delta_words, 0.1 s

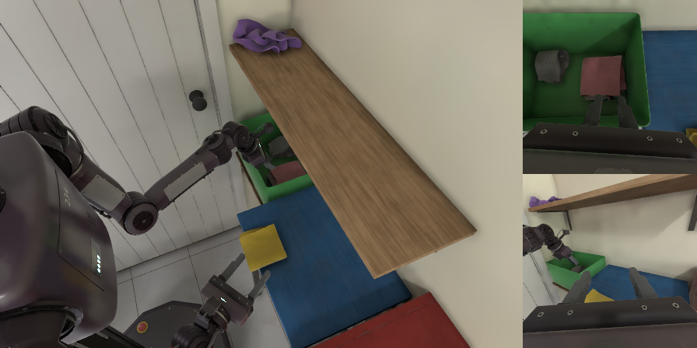R -55 761 305, 57 9 81, 82 0 -58, 64. L -11 901 739, 48 86 15, 27 2 -96, 25. Base. Camera 1800, -4 79 61, 100 5 0

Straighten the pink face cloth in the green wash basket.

L left 3 down 2 away 1 tipnear 3 ccw 4 B500500500
